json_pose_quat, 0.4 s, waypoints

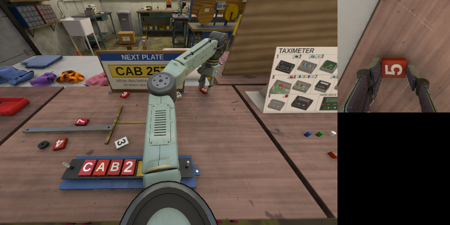R 834 -219 34, 0 0 -100, -84 -54 0, 45. Base. Head 0 45. Camera 238 0 421, 71 0 -71, 0 -100 0
{"arm": {"position": [0.834, -0.219, 0.034], "rotation": [0.001, -0.878, 0.479, 0.001], "gripper": 0.045}, "base": [0.000, 0.000, 0.000], "head": [-0.002, 0.783]}

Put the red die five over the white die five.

{"arm": {"position": [0.809, -0.203, 0.091], "rotation": [0.001, -0.872, 0.490, 0.001], "gripper": 0.035}}
